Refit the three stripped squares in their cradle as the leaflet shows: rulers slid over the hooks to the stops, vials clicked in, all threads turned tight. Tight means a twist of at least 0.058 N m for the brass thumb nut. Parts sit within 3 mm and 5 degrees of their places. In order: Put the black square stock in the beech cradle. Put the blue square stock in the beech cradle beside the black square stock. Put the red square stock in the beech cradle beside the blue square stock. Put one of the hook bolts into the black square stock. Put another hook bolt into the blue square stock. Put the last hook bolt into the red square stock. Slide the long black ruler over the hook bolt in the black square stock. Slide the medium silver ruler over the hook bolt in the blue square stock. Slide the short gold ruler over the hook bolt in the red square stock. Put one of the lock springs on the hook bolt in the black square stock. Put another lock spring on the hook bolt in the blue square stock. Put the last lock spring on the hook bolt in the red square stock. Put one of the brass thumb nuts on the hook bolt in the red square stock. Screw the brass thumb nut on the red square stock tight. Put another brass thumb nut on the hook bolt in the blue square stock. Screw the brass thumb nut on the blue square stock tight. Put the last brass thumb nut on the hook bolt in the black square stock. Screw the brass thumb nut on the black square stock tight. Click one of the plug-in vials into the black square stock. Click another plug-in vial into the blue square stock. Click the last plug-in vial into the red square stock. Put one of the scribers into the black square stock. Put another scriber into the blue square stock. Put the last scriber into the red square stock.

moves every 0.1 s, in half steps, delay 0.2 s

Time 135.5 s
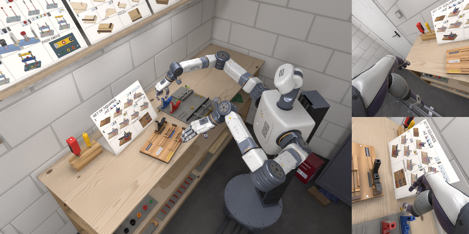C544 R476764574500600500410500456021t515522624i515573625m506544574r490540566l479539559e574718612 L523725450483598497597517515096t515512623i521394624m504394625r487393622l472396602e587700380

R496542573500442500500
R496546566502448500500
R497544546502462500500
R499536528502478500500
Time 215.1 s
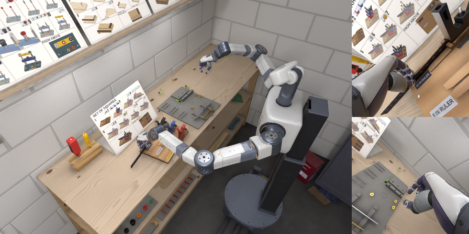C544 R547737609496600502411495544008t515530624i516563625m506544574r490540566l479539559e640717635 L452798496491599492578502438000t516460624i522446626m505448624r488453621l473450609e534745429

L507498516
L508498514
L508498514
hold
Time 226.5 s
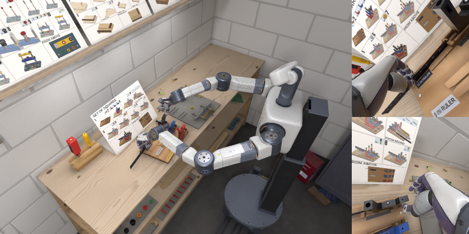C544 R479778551485599492456500590024t515519625i515574625m506544574r490540566l479539559e573730571 L451798495488599491578504438000t515460624i521446626m504448624r488452620l473450609e535745427

hold
hold
R500500500500502500500 L502496500498500502500
L502494500493500503500
hold
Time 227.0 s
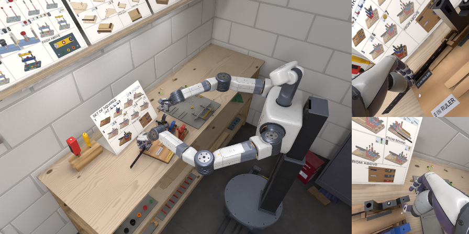C544 R479778552485599492456500590024t515519625i515574625m506544574r490540566l479539559e573731570 L451798495487599490578504438000t515460624i521446626m504448624r488452620l473450609e535745427

hold
L500498500500500502500
hold
L500498500
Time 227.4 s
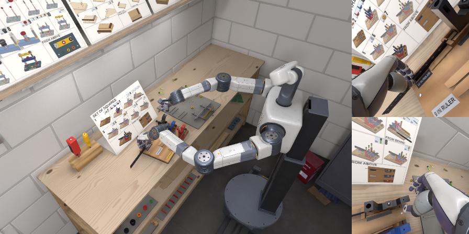C544 R479779552485599492456500590024t515519625i515574625m506544574r490540566l479539559e573731570 L451797495486598488578503438000t515460624i521446626m504448624r488452620l473450609e535744427

hold
R500500500502492500500t500504500i500496500
R500502500502478498500t501508499i501492499m500500498r500500498l500501499
R500504500505466497500t500503500i500497500m500500501r499500500l500501500e506498532
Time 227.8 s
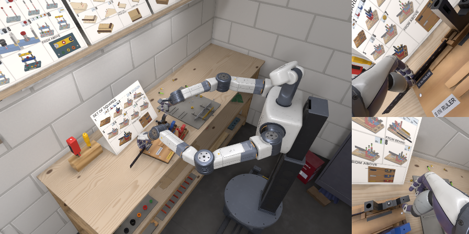C544 R479779552485599492455500589023t515520625i515573625m506544574r490540566l479539559e573731570 L451797495486598488578504438000t515460624i521446626m504448624r488452620l473450609e535744427

R500506500505460495500t500498500i500502500m500500501r500500501l500500501
R498506500505460495500
R498508500505462495500
R498506500505462495500
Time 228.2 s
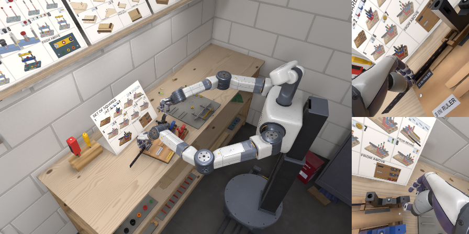C544 R479780552490599493435499576020t515522624i515572625m506544574r490540566l479539560e574731576 L451797495486598488578504438000t515460624i521446626m504448624r488452620l473450609e535744427

R500506500505462495500
R500506500505460495500e508498524 Le500500498
R500506500505460495500
R498508500503468496500
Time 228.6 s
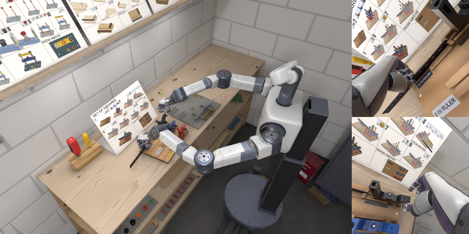C544 R479781551495600494417499556022t515521624i515572625m506544574r490540566l479539560e576732581 L451797495486598488578504438000t515460624i521446626m504448624r488452620l473450609e535744427

R498512500
R500518500
R502518500
R502520500
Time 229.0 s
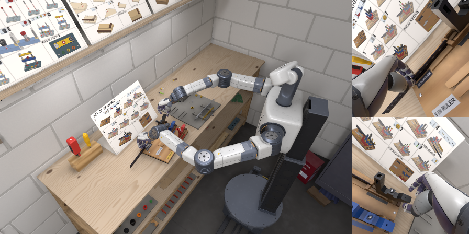C544 R479783551498600495410500544022t515521624i515572625m506544574r490540566l479539560e576733582 L451797495486598488578504438000t515460624i521446626m504448624r488452620l473450609e535744427

R500518500
R500514500
hold
hold
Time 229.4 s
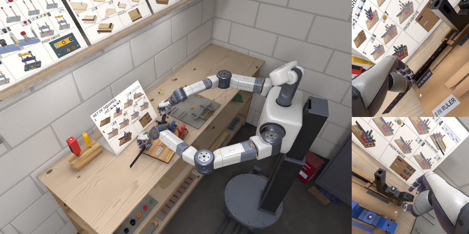C544 R479787551497600495410500544022t515521624i515572625m506544574r490540566l479539560e576735582 L451797495486598488578504438000t515460624i521446626m504448624r488452620l473450609e535744427

R500500500
Rt500505500i500495500
hold
Rt500505500i500495500
Rt500504500i500495500
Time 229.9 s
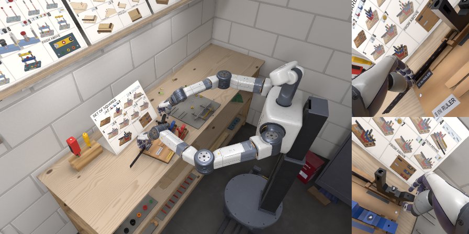C544 R479787551497600495410500544016t515525624i515569625m506544574r490540566l479539560e576735582 L451797495486598488578504438000t515460624i521446626m504448624r488452620l473450609e535744427

Rt500504500i500495500
Rt500504500i500495500
Rt500504500i500495500
Rt500504500i501495500
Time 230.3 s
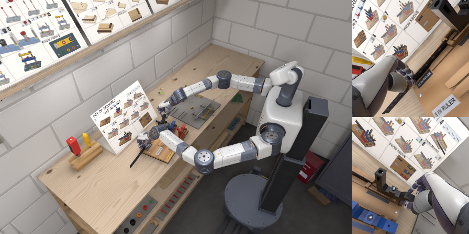C544 R479787551497600495410500544009t515530624i515563625m506544574r490540566l479539560e576735582 L451797495486598488578504438000t515460624i521446626m504448624r488452620l473450609e535744427

Rt500501499i500497499
Rt500506498i501494498m500500499r500500498l500500499
Rt500510497i501490497m500500497r500500497l501500497
Rt501510497r500500497
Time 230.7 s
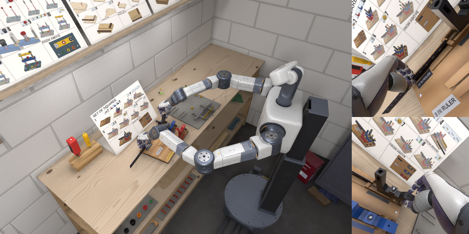C544 R479787551497600495410500544007t515530624i516561625m506544574r490540566l479539560e576735582 L451797495486598488578504438000t515460624i521446626m504448624r488452620l473450609e535744427

Rt501510497m500500497r500500497l501501497
Rm500500497r500500497l501500497
Rm500500497r500500497l500500498
Ri502490497m500500497r500500497l500500498
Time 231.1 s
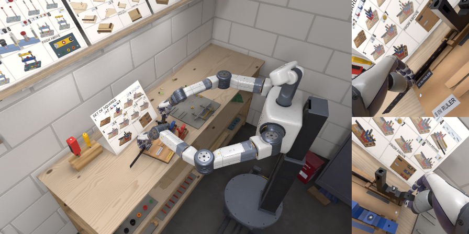C544 R479787551497600495410500544006t515531624i515561626m507544570r490540562l479539556e576735582 L451797495486598488578504438000t515460624i521446626m504448624r488452620l473450609e535744427

hold
Rm500500497r500501497l500501498
hold
Rm500500497l500501498
R499502496m500500497r499501499
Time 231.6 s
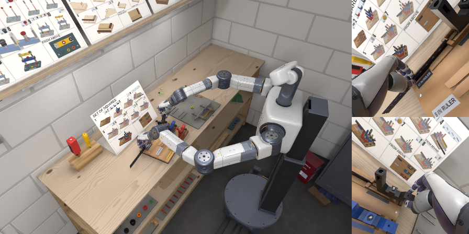C544 R479787551497600495410500544006t516531624i516561626m507544566r491541558l479540553e576735582 L451797495486598488578504438000t515460624i521446626m504448624r488452620l473450609e535744427

R497504493498500502500
R496504489495500503500
R498504491493500503500m500501499r500501499l500501499
R499506494491500504500
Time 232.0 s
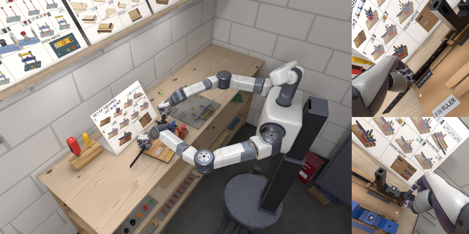C544 R478787551497600494410500544006t515531624i516561626m507544563r490541557l479541551e576736582 L451797495486598488578504438000t515460624i521446626m504448624r488452620l473450609e535744427

R498508498489500506500
R500512498487500506500
R500510498487500506500
R500510500489500506500
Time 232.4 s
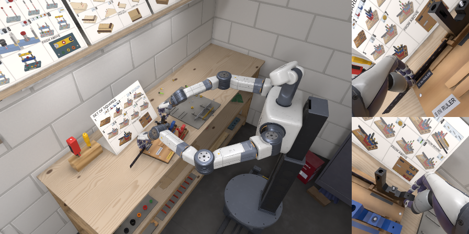C544 R478789549494599488410500544006t515531624i516561626m507545562r490542556l478542551e577738584 L451797495486598488578504438000t515460624i521446626m504448624r488452620l473450609e535744427

R500510500489498506500
R500508500489500504500
R500506500491500504500
R500504498
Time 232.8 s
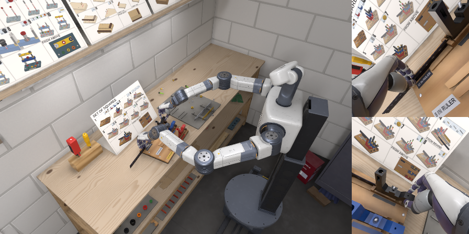C544 R477791549490597480410500544006t515531624i516561626m507545562r490542556l478542551e579740587 L451797495486598488578504438000t515460624i521446626m504448624r488452620l473450609e535744427

hold
hold
hold
Rt500505499i500495498
Rt500499500i500499500
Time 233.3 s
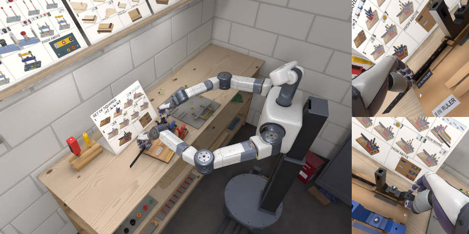C544 R477792549488597477410500544007t515531624i516561625m507545562r490542556l478542551e579741588 L451797495486598488578504438000t515460624i521446626m504448624r488452620l473450609e535744427

Rt500498500i500502500
Rt500496500i500504500
Rt500491500i500510500m500500502r500499502l500499501
Rt500493500m500499507r500498506l501498505
Rt500496500m500499508r500500505l500499504
Rm500499507r500500503l501498504
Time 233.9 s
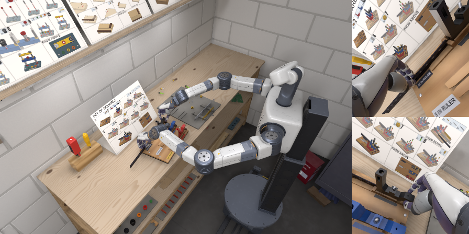C544 R477791549488597477410500544017t515524624i516569626m507545564r490541557l478541551e579741588 L451797495486598488578504438000t515460624i521446626m504448624r488452620l473450609e535744427

R502492500m499500505r500500502l500499504
R502478500i499499499r500500502l501499504e501482504
R500466500m500500502r500500502
R500462500r500500502
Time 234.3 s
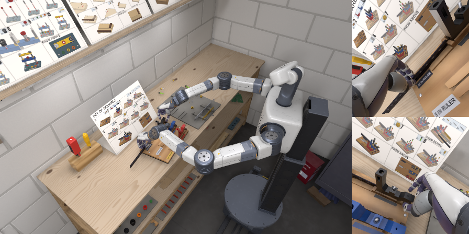C544 R478791549488597477410500544021t515522624i516572626m506544573r490541562l478539557e579740589 L451797495486598488578504438000t515460624i521446626m504448624r488452620l473450609e535744427

R500468500m500500501r500500502
hold
Rr500499501
Rr500499501
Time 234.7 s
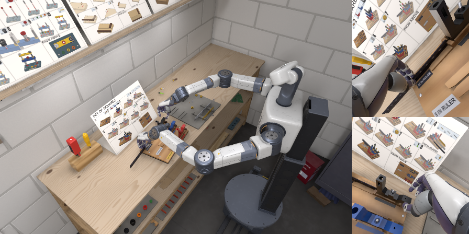C544 R477784549488597477410500544020t515522624i515571625m506543574r490541565l479539559e579737589 L451797495486598488578504438000t515460624i521446626m504448624r488452620l473450609e535744427

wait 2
L505498507
L508500514
L510500520
L509500518
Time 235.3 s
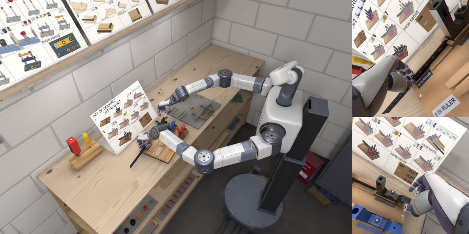C544 R477784549488597477410500544020t515522624i515571625m506544574r490540566l479539559e579737589 L452797496486598488578504438000t515460624i521446626m504448624r488452620l473450609e534744427

L506498511
L505498507
hold
hold
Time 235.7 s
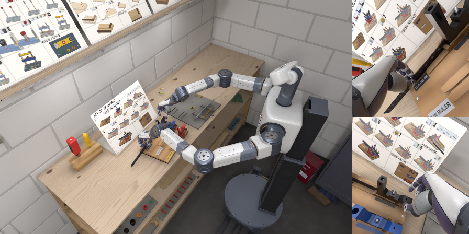C544 R477784549489597477410500544020t515522624i515571625m506544574r490540566l479539559e579737589 L453797498486598488578504438000t515460624i521446626m504448624r488452620l473450609e534744428

hold
L500498498498502500500
L499498496496502501500
L496498491496500501500
L496498489495500503500
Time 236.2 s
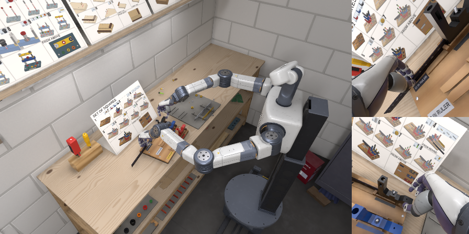C544 R477784549488597477410500544020t515522624i515571625m506544574r490540566l479539559e579737589 L453797498486598487578503437000t515460624i521446626m504448624r488452620l473450609e534744428

L494498487491500504500
L496496489489500506500
L497496493491500504500
hold
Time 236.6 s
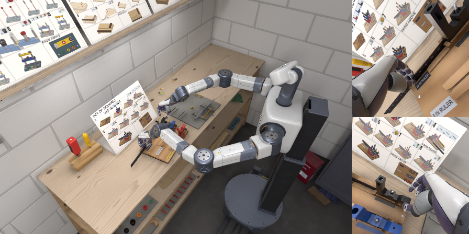C544 R477784549488597477410500544020t515522624i515571625m506544574r490540566l479539559e579737589 L452797496483597483578502437000t515460624i521446626m504448624r488452620l473450609e534744428

hold
hold
L503500505
L506500509
L508500514
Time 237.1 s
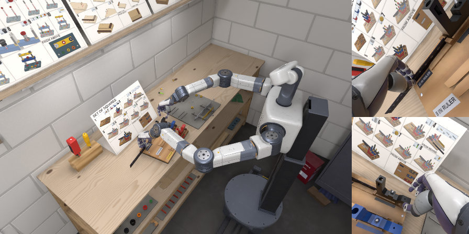C544 R477784549488597477410500544020t515522624i515571625m506544574r490540566l479539559e579737589 L451797495482596480578501437000t515460624i521446626m504448624r488452620l473450609e534743429

L506500513
L506500513
L506498511
L505498507
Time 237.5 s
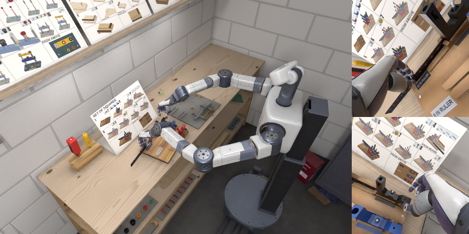C544 R477784549488597477410500544020t515522624i515571625m506544574r490540566l479539559e579737589 L453797498482596480578502437000t515460624i521446626m504448624r488452620l473450609e534744430

hold
hold
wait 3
L502498498
hold
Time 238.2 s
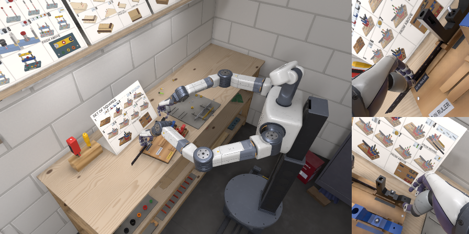C544 R477784549488597477410500544020t515522624i515571625m506544574r490540566l479539559e579737589 L453797499482596480578502437000t515460624i521446626m504448624r488452620l473450609e534744430

hold
hold
R506488511
R511478527
R519476550
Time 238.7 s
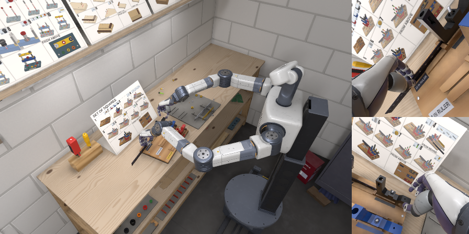C544 R477784549489597477410500544020t515522624i515571625m506544574r490540566l479539559e579737589 L453797499482596480578502437000t515460624i521446626m504448624r488452620l473450609e534744430

R526486566
R529498575e532494557
R526510568 Le498492502
R517516548
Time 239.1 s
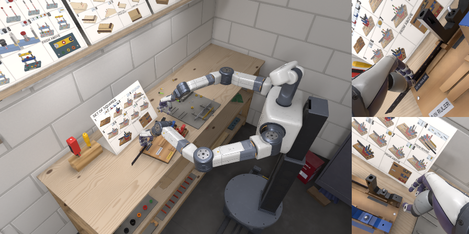C544 R481781559488597477410500544020t515522624i515571625m506544574r490540566l479539559e585736599 L453797499482596480578502437000t515460624i521446626m504448624r488452620l473450609e534744430

R511520527
R506514511
hold
hold
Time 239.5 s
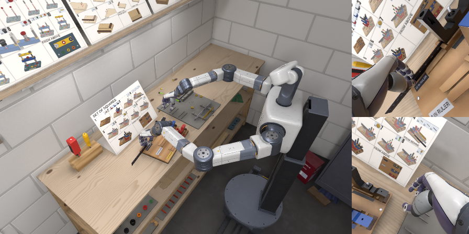C544 R484784567488597477410500544020t515522624i515571625m506544574r490540566l479539559e588737604 L453797499482596480578502437000t515460624i521446626m504448624r488452620l473450609e534743430

R500500498 Lt501489496r500499500
hold
hold
L506500511
